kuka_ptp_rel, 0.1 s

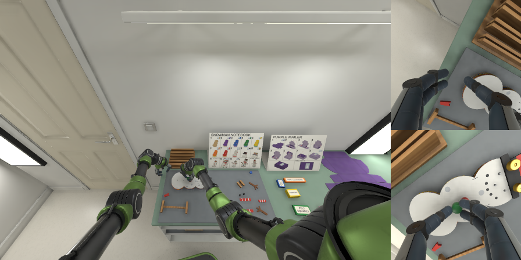R joints -12 18 64 29 -53 130, 606 -67 926, 0 -1 -100, -64 -77 1, 12, tips 0 -15 145, 12 14 147, -12 14 147. L joints -6 39 34 42 -67 90, 673 96 948, 0 0 -100, 17 -98 0, 28, tips 0 23 145, 12 -22 147, -12 -22 146. Torso joints 838. Base. Camera 117 -18 1849, 72 -16 -68, -21 -98 0

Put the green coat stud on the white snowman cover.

R: PTP_REL {A1 -0.39, A2 0.48, A3 -1.04, A4 0.20, A5 0.51, A6 -0.35}
R: GRIP(0.0)
L: PTP_REL {A1 -0.01, A2 -0.06, A3 0.12, A4 -0.02, A5 -0.03, A6 0.05}
L: GRIP(28.4)
